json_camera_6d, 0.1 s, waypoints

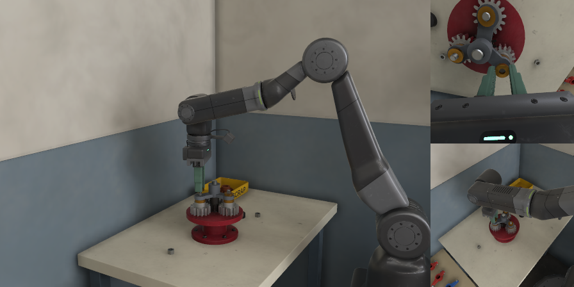R -44 121 1272, 0 98 21, -18 21 -96, 22. Base. Camera 1347, -1 -98 -21
{"arm": {"position": [-0.044, 0.121, 1.272], "rotation": [0.983, 0.038, -0.180, -0.184, 0.208, -0.961], "gripper": 0.022}, "base": [0.000, 0.000, 0.000]}

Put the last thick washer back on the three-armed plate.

{"arm": {"position": [-0.044, 0.126, 1.273], "rotation": [0.983, 0.038, -0.180, -0.184, 0.207, -0.961], "gripper": 0.000}, "base": [0.000, -0.001, 0.000]}
